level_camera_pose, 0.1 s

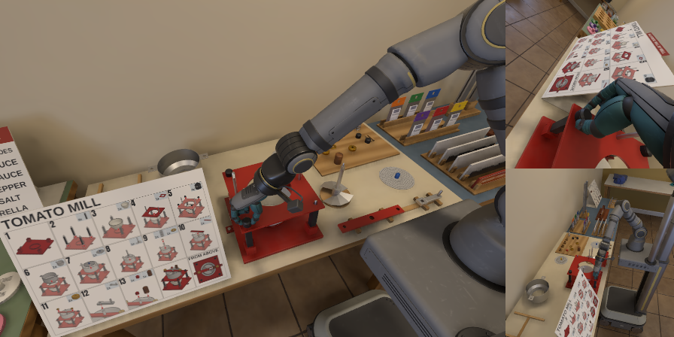R -43 476 329, -1 100 -1, -100 -1 -5, 8, tips 13 26 104, 13 54 105, 6 38 52. Base. Camera 1409, -4 68 73, 100 6 0
R489619332499600499400499495008t500500500i500500500m500500500 B500500500

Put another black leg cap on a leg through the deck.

R489619332499600499400499495007t500499500i500501500
